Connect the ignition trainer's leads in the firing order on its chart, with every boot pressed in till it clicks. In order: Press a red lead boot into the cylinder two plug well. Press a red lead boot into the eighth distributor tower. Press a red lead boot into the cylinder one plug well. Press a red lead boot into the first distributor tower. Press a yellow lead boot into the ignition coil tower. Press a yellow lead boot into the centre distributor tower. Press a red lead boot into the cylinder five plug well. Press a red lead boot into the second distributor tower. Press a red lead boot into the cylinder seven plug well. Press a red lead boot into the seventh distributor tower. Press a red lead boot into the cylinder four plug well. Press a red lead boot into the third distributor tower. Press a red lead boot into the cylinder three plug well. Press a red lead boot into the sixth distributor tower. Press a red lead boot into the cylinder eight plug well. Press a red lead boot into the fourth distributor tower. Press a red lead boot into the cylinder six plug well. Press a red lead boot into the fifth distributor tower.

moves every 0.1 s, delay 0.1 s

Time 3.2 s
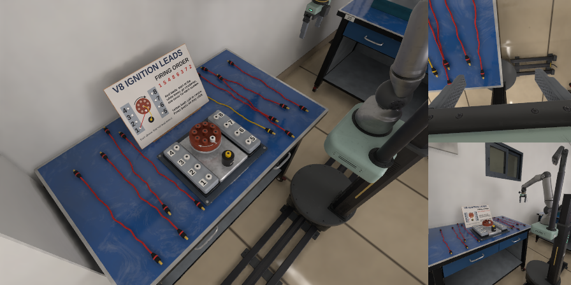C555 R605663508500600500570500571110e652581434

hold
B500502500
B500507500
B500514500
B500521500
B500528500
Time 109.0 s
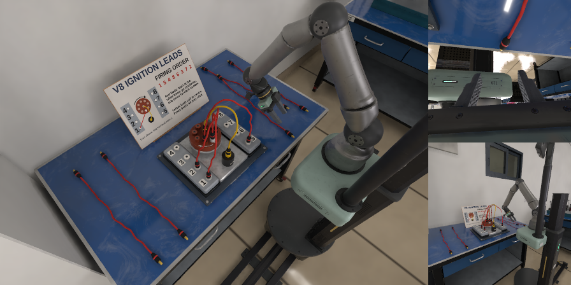C555 R577717431562569462549503587056e581601422

R517513499497517493500
R515514499497516494500
R513515499497514495500
R510516500497510496500
R507515500498507497500
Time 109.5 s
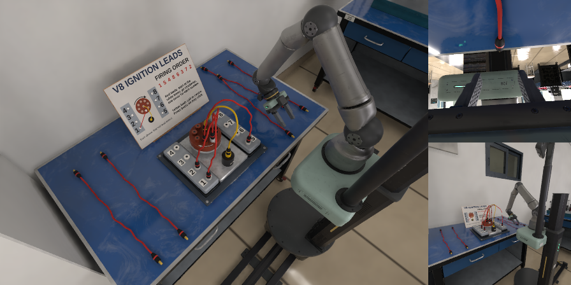C555 R585725430555559441573501569056e581609433

R503509500
R501503500500501500500
hold
hold
R504508495500500500470
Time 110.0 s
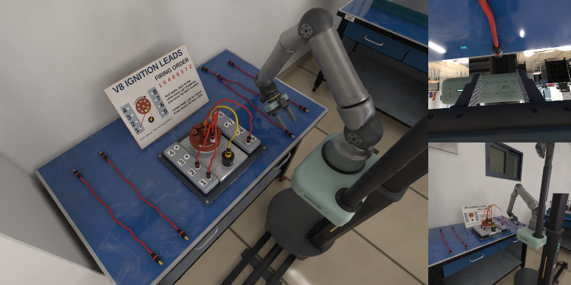C555 R587728430553557438576500565056e580613437

R508517490
R508522491
R506523493500499500500
R503520497
R501514499
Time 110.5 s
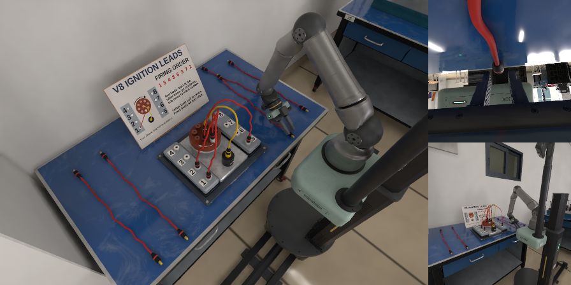C555 R590738426554557438575500566026e577618440

hold
R500502500
R500500500500500500474
hold
hold
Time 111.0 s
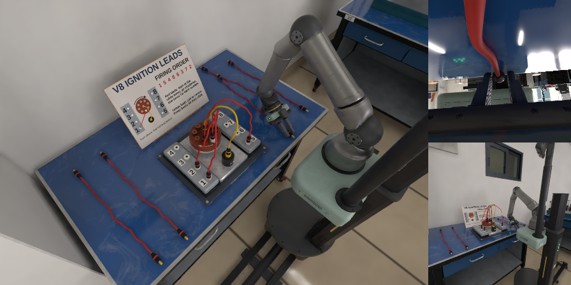C555 R590740426554557438575500566015e576621441

hold
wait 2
R502487503502499501500
R504473508503497503500
R508467516506494507500
R512467523508491509500
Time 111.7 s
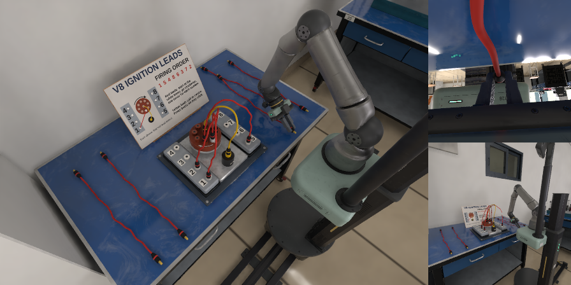C555 R591733429554561442573501568015e579615438

R514469525509490511500
R514473525509490512500
R513477524509490512500
R512479522509489512500
R511479518509489513500
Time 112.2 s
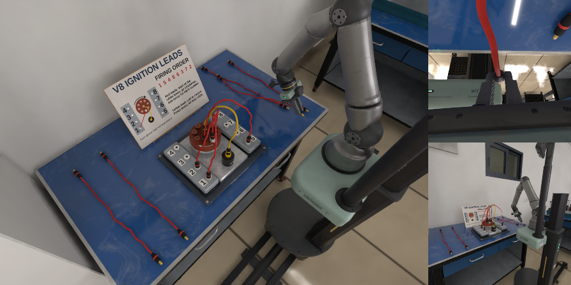C555 R599718442547581464559502581015e595595424

R509480513508490513500
R502482506507491514500
R494484499507491514500
R482488492507490514500
R471492488506490515500
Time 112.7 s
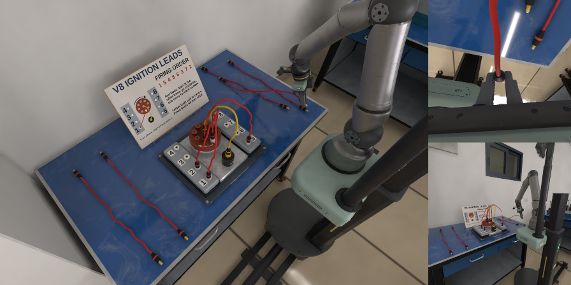C555 R599708446528595484542503591015e611583408

R461495487505490515500
R455497487504490515500
R451500487504490515500
R449501488503490516500
R448501489503490516500
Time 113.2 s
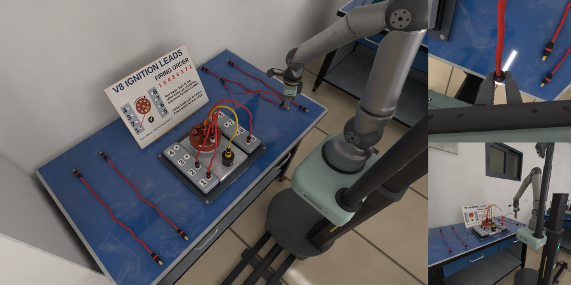C555 R576706439503600496522503597015e615580397

R447501490503490516500
R447501490502490516500
R447501490501490516500
R448501491501490517500
R448501492501490517500
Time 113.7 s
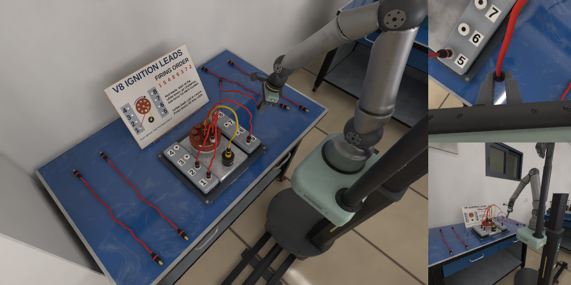C555 R548707433475597498502503600015e611581399

R449503492500491516500
R450507492499490516500
R453512493499491516500
R459516494499492514500
R472517496499495510500
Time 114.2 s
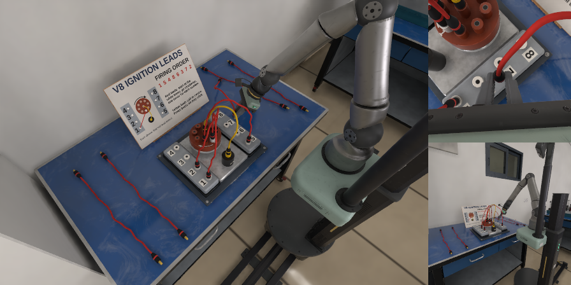C555 R521711429449586491484501599015e606588417

R485517498499498506500
R494511500
hold
hold
hold
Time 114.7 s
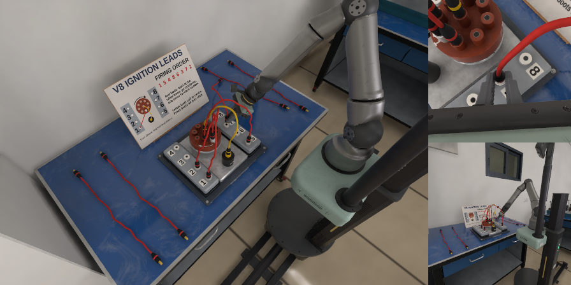C555 R515717428443582489481500598015e606599436

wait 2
R500503500
R499506499
R499508500
R500509500501499500500
R500510500
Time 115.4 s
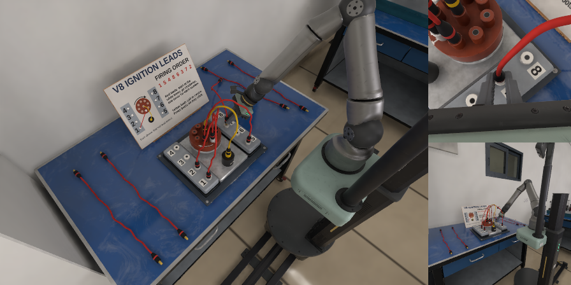C555 R515719428443582489481500598015e606601439

R500510500500500500500
R500511500
R500512500
R500510500
hold
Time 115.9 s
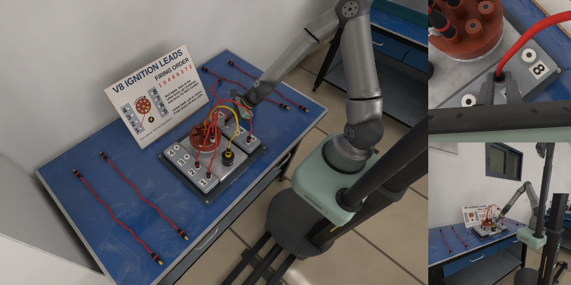C555 R515723428443581489480499598015e606605444

R500503500
R500499500
R500498500
hold
hold
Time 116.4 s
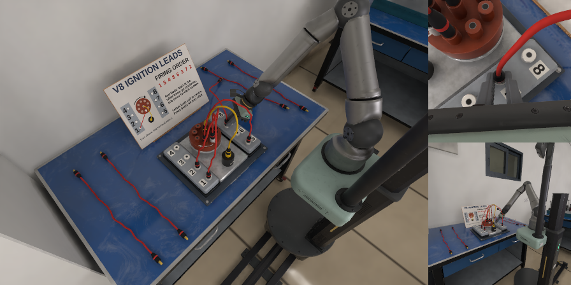C555 R515723428443582489480500598015e605604443

R500498500500500500514
R500498500500500500509
hold
hold
hold
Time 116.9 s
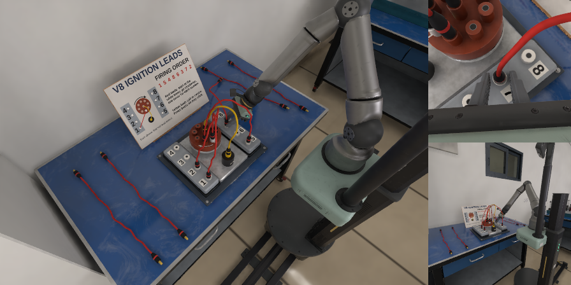C555 R515722428444582489480500598029e605604442

hold
R505494501
R513482503
R518475509501497498500
R519475519503493494500
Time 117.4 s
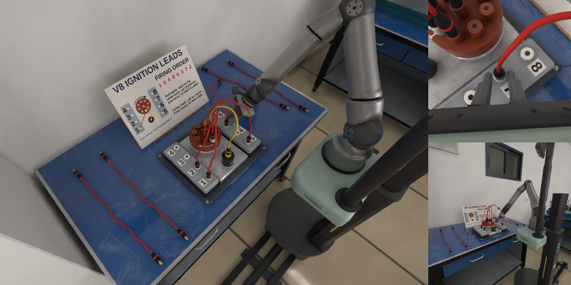C555 R518718428444582489480500598024e608600439

R514479525504489490500
R509485529505487488500
R505492531507487487500
R502496533508488487500
R500497533508488487500
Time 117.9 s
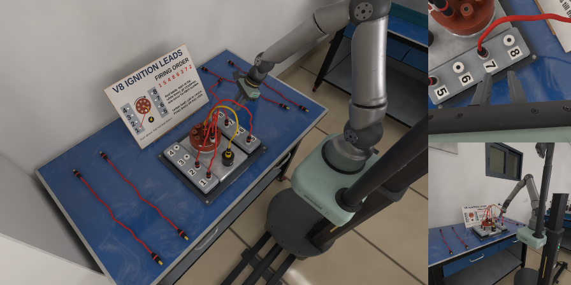C555 R525709442461591487461497592024e602590419

R498499535508488487500
R496500536509489486500
R494501536510490486500
R491501537510490487500
R489502539510491487500
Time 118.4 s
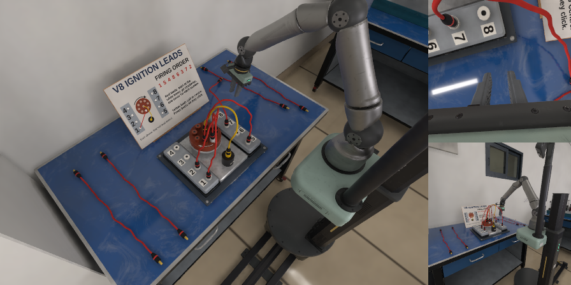C555 R523708461487599496441496581024e590595421

R489504539511491487507
R488506539511491487500
R488506540512491487508
R488508540512491488500
R489509539512490489508
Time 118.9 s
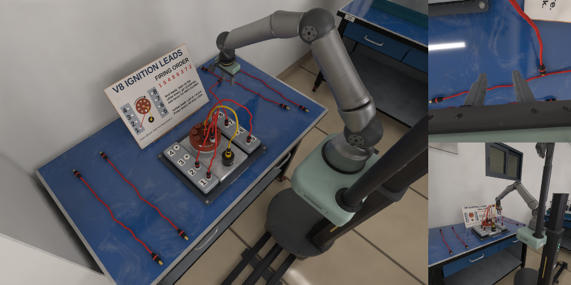C555 R517710483511598516427498568039e574608426

R491510540513490489500
R491512539514490490508
R491514538514489491500
R491516537513489492500
R491520534512490493500
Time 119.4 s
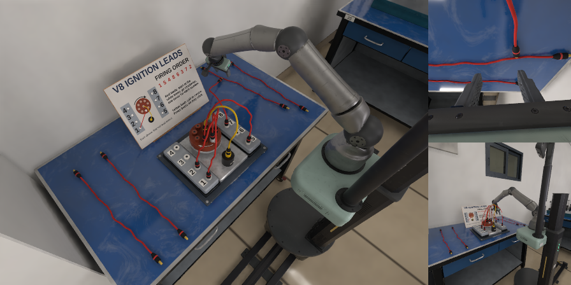C555 R512716504525588541415499553055e561624429

R493522525510492494500
R494523515507494496500
R496517506504496499500
R499509502502498500500
hold
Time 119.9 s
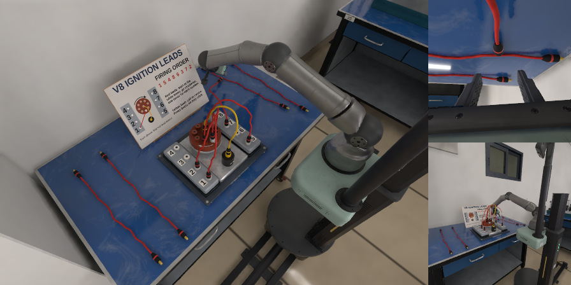C555 R509726516526577558409500541055e553637430

R500501500
hold
R501505502500500500471
R502515506500501500500
R503524507501501500500
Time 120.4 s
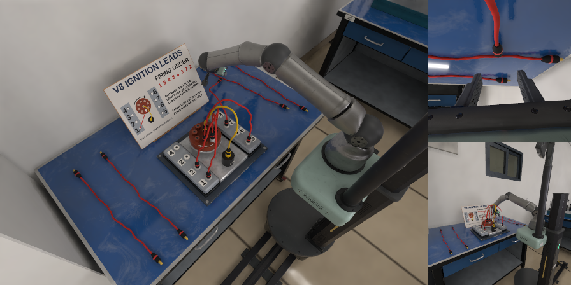C555 R509727516526577558409500541055e553638430

R502526504
R500523500
R499517499
R499510498
hold
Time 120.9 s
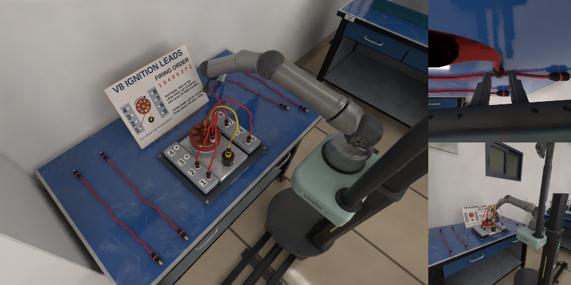C555 R510739518527576559409500542026e551647431

hold
R500500500500501500474
hold
R500500500500500500500
hold
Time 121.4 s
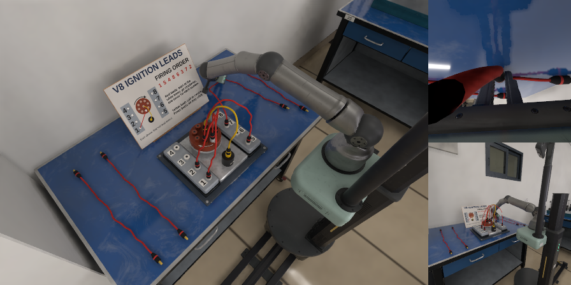C555 R510740517527576559409500542015e551647431

hold
hold
hold
R501487499499499500500
R502472496498497501500
R502462488495495503500
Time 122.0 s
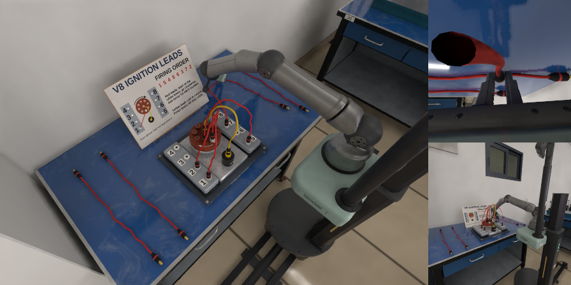C555 R510736517526577559409500541015e551645431

R503459480492493503500
R503458473489491503500
R502459469488490504500
R501461466487489504500
R500464463486488503500
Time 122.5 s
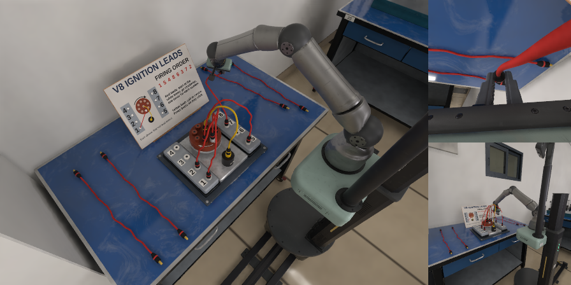C555 R511714504512587548403499526015e564620428

R498467462486488502500
R496470461486488501500
R494473459486487501500
R491476457486487500500
R487480456486488499500
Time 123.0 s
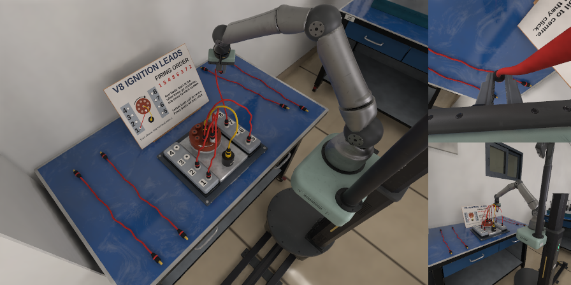C555 R509697482500597526400499502015e579604425

R483485454486488499500
R481489453486488498500
R480493453486489497500
R479498453486489497500
R482502453486489496500
